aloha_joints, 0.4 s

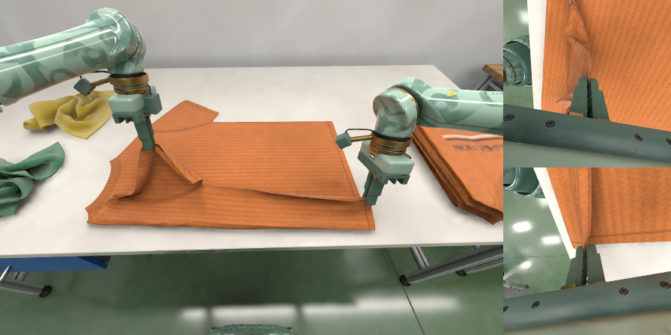R joints 105 51 -111 103 -106 105 -74, 418 -269 860, -39 1 -92, 92 -1 -39, 4. L joints 100 38 -89 80 147 -129 -1, 524 240 927, -30 1 -95, 95 -2 -30, 3. Torso joints 256. Base. Head 0 52. Camera 176 0 1283, 62 0 -79, 0 -100 0
[1.746, 0.662, -1.562, 1.399, 2.570, -2.251, -0.019, 0.03, 1.840, 0.897, -1.931, 1.804, -1.859, 1.840, -1.298, 0.03, 0.256, 0.000, 0.000, 0.000, -0.001, 0.908]

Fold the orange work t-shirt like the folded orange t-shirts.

[1.665, 0.521, -1.562, 1.104, 2.557, -2.290, -0.151, 0.00, 1.816, 0.812, -1.962, 1.642, -1.804, 1.911, -1.424, 0.00, 0.256, 0.000, 0.000, 0.000, -0.003, 0.908]
